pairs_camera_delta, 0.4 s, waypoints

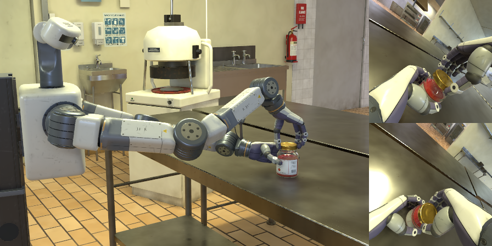R 347 72 1562, 1 98 19, 94 -7 33, 53, tips 16 13 125, 20 81 125, 4 80 126, -12 72 122, -28 74 110. L 347 125 1574, 56 40 -73, -82 13 -56, 63, tips 15 -8 124, 21 -86 125, 4 -87 125, -12 -85 121, -28 -82 109. Base. Camera 497, -2 -98 -20

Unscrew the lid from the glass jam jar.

R: position x=+1 y=+0 z=+0 rotation rx=+0.2 ry=-35.8 rz=-7.4 grip=-15 thumb thumb_x=+2 thumb_y=+40 thumb_z=-11 index index_x=+0 index_y=-25 index_z=-5 middle middle_x=+1 middle_y=-14 middle_z=-3 ring ring_x=+0 ring_y=+0 ring_z=+0 little little_x=+0 little_y=+0 little_z=+0 | L: position x=-1 y=+0 z=+1 rotation rx=+0.2 ry=-0.2 rz=+0.3 grip=-14 thumb thumb_x=+2 thumb_y=-41 thumb_z=-9 index index_x=-1 index_y=+23 index_z=-3 middle middle_x=+0 middle_y=+14 middle_z=-2 ring ring_x=+0 ring_y=+7 ring_z=+0 little little_x=+0 little_y=+0 little_z=+0 | base forward=+0 left=+0 turn_left=+0.0
